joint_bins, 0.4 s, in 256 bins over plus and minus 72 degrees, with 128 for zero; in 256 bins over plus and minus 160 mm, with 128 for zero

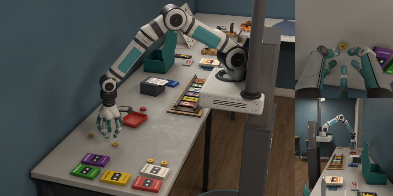R joints -34 49 90 0 42 -16, 551 328 73, 0 -1 -100, 65 76 0, 43, tips 0 -29 147, 28 -9 147, 17 24 146, -17 24 147, -28 -9 146. Torso joints 733. Base. Camera -227 1961 1078, 31 -85 -42, -94 -34 -1

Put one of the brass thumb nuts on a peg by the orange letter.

128 133 133 128 118 128 66 128 130 128 126 128 128 128 127 128 129 127 128 129 128 128 128 128 128 128
